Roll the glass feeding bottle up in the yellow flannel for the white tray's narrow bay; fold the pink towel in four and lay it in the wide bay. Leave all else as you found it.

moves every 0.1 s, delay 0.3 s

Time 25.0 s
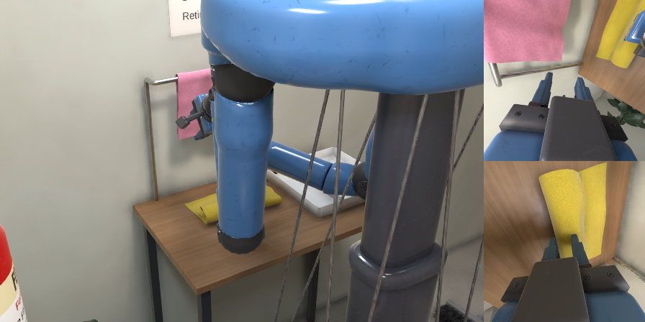C528 R496713593482593533456463582029e577662534 L468650584463564567531577444046e498664484

R490493519501500501497
R490494518
R490495519502500501500
R490495519502500501500
R490497517502500501500
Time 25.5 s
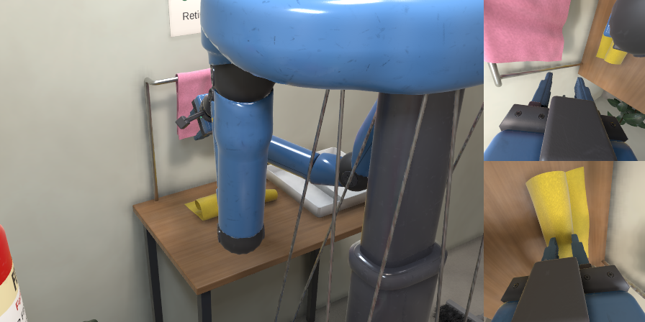C528 R490711604482592533456462581029e569659540 L468650584463564567531577444046e498664484

R492498514
R496499508
R499497503
R500489500
R502481497499500500518
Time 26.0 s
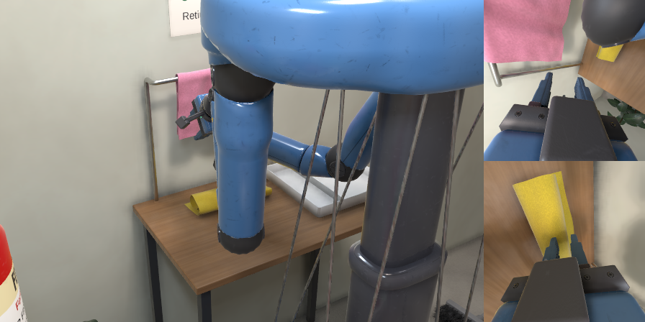C528 R485709613481591536456459580026e563656546 L468650584463564567531577444046e498664484

R508487484496500498500
R515497472493500496534
R518501466491500495500
R519502465490500495540
R519502465490500495536
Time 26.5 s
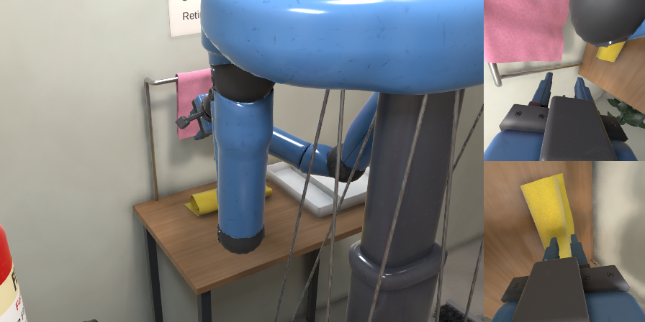C528 R488704608483593532456464582026e563656545 L468650584463564567531577444046e498664484

R518502468491500495500
R511501480495500496500
R504500493498500498500
R500500499
hold
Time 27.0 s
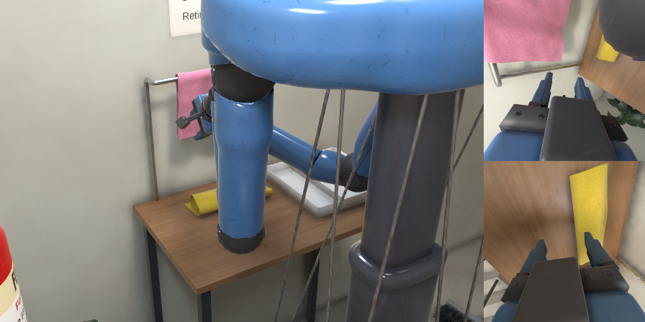C528 R497705590491598516453481586076e569660539 L468650584463564567531577444046e498664484

hold
hold
R502511497
R503523495
R502526497
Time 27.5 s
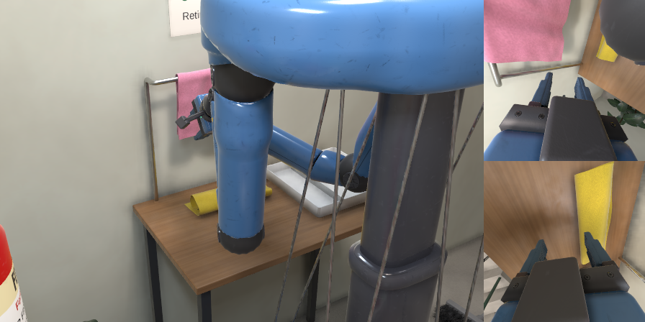C528 R498705590492598515453483586076e570660539 L468650584463564567531577444046e498664484

R499523501
R496519506
R494513511501500501500
R492503515502500502500
R490495518504500502500
